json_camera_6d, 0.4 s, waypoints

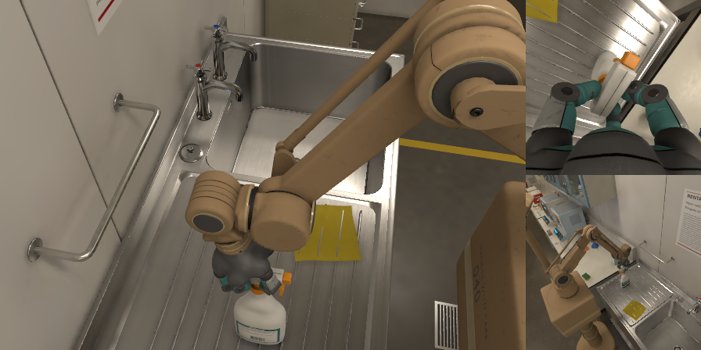R -12 181 888, 27 65 71, -21 76 -61, 27, tips 0 -28 118, 18 11 116, -19 11 116. Camera 1959, 0 -63 -78
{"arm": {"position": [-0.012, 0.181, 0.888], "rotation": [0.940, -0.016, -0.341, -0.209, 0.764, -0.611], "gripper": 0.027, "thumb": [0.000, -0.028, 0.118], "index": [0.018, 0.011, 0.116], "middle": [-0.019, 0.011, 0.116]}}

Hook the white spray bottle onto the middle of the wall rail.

{"arm": {"position": [-0.013, 0.168, 0.876], "rotation": [0.911, 0.065, -0.407, -0.318, 0.740, -0.592], "gripper": 0.012, "thumb": [0.000, -0.011, 0.108], "index": [0.009, 0.002, 0.107], "middle": [-0.009, 0.001, 0.106]}}
